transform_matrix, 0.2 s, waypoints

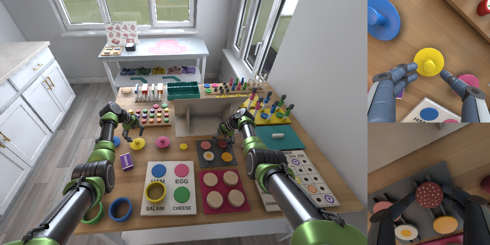R 733 -264 884, -1 0 -100, -28 -96 0, 52, tips 0 -34 145, 12 34 147, -12 35 147. L 758 244 942, 1 -1 -100, 51 -86 1, 44, tips 0 31 145, 12 -30 146, -12 -30 146. Base. Camera 118 -4 1691, 70 -3 -71, -5 -100 0
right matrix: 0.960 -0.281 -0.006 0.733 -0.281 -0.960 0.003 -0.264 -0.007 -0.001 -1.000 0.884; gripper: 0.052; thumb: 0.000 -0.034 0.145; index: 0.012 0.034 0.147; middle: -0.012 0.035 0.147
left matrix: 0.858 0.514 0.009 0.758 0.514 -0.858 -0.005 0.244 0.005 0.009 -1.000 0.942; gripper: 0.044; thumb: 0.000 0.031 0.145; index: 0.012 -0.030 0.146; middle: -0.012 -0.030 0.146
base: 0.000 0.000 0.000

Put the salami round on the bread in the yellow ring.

right matrix: 0.960 -0.281 -0.006 0.732 -0.281 -0.960 0.003 -0.262 -0.007 -0.001 -1.000 0.893; gripper: 0.036; thumb: 0.000 -0.031 0.145; index: 0.012 0.031 0.146; middle: -0.012 0.032 0.146
left matrix: 0.858 0.514 0.009 0.758 0.514 -0.858 -0.006 0.244 0.005 0.009 -1.000 0.942; index: 0.012 -0.031 0.146
